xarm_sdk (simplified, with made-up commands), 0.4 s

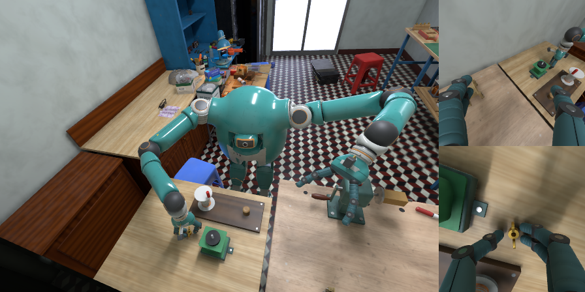R 553 -180 4, 1 0 -100, 32 -95 0, 26, tips 0 -22 145, 12 21 147, -12 22 147. L 500 278 300, 61 -54 -58, -67 -74 -1, 126, tips 0 75 146, 12 -74 147, -12 -74 147. Base. Camera 849 133 830, -68 -26 -68, -25 96 -12
right.set_servo_cartesian([553.1, -179.6, 4.4, -179.9, -0.4, 18.7])
right.set_gripper_position(177)
right.move_thumb(0.0, -22.1, 145.3)
right.move_index(11.5, 21.0, 146.7)
right.move_middle(-11.5, 21.5, 146.8)
left.set_servo_cartesian([500.0, 278.1, 300.3, -179.5, -54.5, -42.4])
left.set_gripper_position(850)
left.move_thumb(0.0, 75.4, 145.5)
left.move_index(11.5, -74.1, 146.5)
left.move_middle(-11.5, -74.1, 146.5)
base.move(0.0, 0.0, 0.0)

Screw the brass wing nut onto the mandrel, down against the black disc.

right.set_servo_cartesian([553.0, -179.6, 3.4, -179.9, -0.4, 18.7])
right.set_gripper_position(118)
right.move_thumb(0.0, -18.1, 145.3)
right.move_index(11.5, 16.0, 146.7)
right.move_middle(-11.5, 16.5, 146.8)
left.set_servo_cartesian([500.2, 278.2, 300.1, -179.5, -54.5, -42.4])
left.move_thumb(0.0, 75.7, 145.7)
